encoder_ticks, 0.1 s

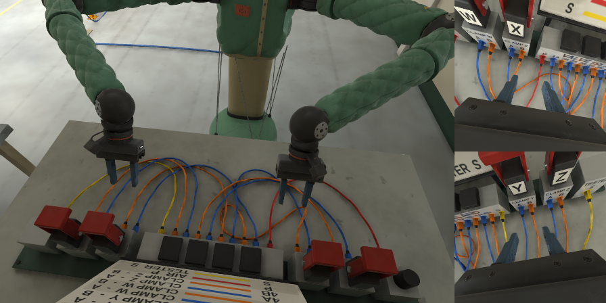R joints 102 45 -106 91 -105 61 -129, 967 -274 170, 50 1 -86, 2 -100 0, 50. L joints 101 39 -104 93 -109 65 -118, 954 189 169, 51 1 -86, 3 -100 0, 50. Torso joints 618. Base. Camera 1254 53 764, -59 -8 -81, -15 99 1
3210,2559,837,3088,850,2740,582,50,3194,2496,863,3111,803,2793,704,50,618,0,0,2048

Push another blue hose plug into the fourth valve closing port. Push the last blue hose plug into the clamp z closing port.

3219,2559,840,3107,850,2754,596,50,3202,2536,866,3131,812,2796,678,50,618,0,0,2048
